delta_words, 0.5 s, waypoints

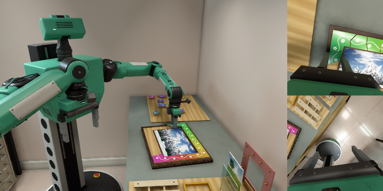R -214 346 605, -1 100 -1, -60 -1 -80, 110. L 178 607 1120, 0 100 0, 16 0 -99, 38. Base. Camera 638, -1 35 94, 100 1 0

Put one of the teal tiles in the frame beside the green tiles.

R right 0 L down 1 open 13 B500500500
